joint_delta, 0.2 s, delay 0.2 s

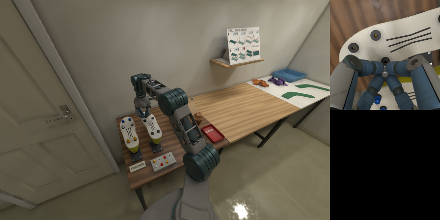R joints 38 -53 37 63 0 80 -103, 650 25 232, 0 0 -100, -48 88 0, 12, tips 0 -16 155, 15 0 155, 0 15 155, -14 0 155. Torso joints 582. Base. Camera 18 130 795, 71 -30 -64, -39 -92 0

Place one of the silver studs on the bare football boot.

R519478518524499456505488t500506497i490500495m500490495r510500495 B500500500
